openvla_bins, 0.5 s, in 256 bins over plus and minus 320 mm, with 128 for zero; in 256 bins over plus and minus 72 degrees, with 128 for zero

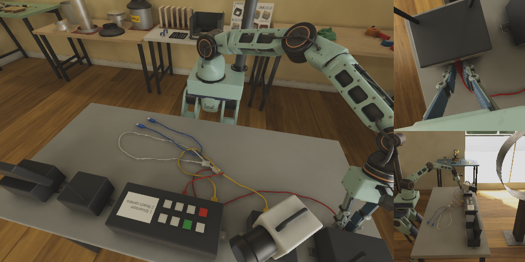R 423 272 505, -9 90 42, -97 -17 15, 21. Base. Camera 1398, 0 -70 -72

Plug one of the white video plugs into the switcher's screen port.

124 119 125 128 127 127 46 128 128 128
